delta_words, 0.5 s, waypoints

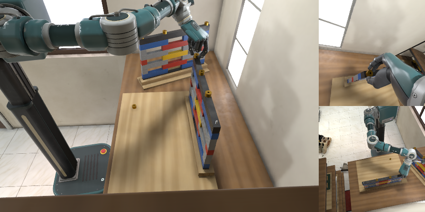R 149 443 774, 0 100 0, 84 0 -55, 20, tips 14 29 124, 24 64 125, 6 64 125, -10 41 58, -22 40 52. Base. Camera 743, -1 70 72, 100 2 0

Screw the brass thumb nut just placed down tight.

R down 2 ccw 56 tipleft 1 open 1t501500500i500501500m500501500r500499505l501499506 B500500500
